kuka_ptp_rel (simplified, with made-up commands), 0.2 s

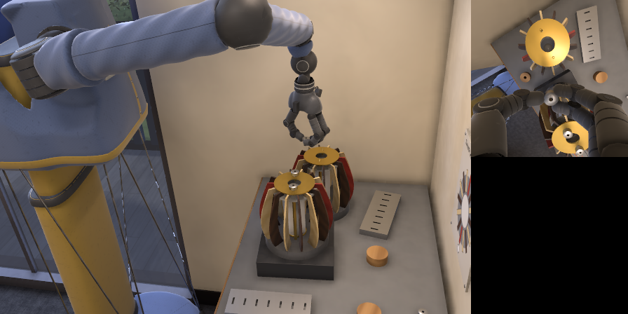R joints 105 15 -112 103 -70 10 -147, 714 41 316, -1 -1 -100, 81 -59 0, 12, tips 0 -19 157, 15 15 160, -15 15 159. Torso joints 889. Base. Camera 779 -1312 1071, -19 84 -51, 98 16 -10

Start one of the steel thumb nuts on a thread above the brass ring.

PTP_REL {A1 -1.52, A2 -3.74, A3 -1.28, A4 -5.98, A5 1.67, A6 0.70, A7 -9.71}
GRIP(0.0)
SET_base({forward 0.0, left -0.1, turn_left -0.05})
